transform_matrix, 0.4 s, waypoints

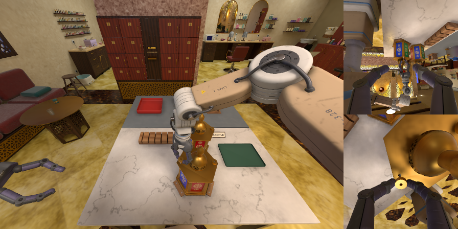R 372 -95 216, -5 0 -100, -79 -61 4, 18, tips 0 -17 146, 0 17 146. L 304 328 320, 9 -82 -57, 99 11 0, 49, tips 0 33 146, 0 -32 147. Base. Camera 101 -10 701, 77 -12 -63, -15 -99 0
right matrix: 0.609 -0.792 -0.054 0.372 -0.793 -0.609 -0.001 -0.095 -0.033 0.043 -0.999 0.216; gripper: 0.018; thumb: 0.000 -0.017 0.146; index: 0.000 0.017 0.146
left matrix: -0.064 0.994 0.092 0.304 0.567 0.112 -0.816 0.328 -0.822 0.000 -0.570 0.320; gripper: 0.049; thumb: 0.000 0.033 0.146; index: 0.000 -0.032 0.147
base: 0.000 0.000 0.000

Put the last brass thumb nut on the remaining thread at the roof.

right matrix: 0.533 -0.839 -0.108 0.375 -0.835 -0.543 0.095 -0.097 -0.138 0.040 -0.990 0.212; gripper: 0.004; thumb: 0.000 -0.007 0.142; index: 0.000 0.002 0.141
left matrix: -0.064 0.994 0.092 0.304 0.567 0.112 -0.816 0.328 -0.821 0.000 -0.571 0.320; gripper: 0.050; index: 0.000 -0.033 0.146
base: 0.000 0.000 0.001
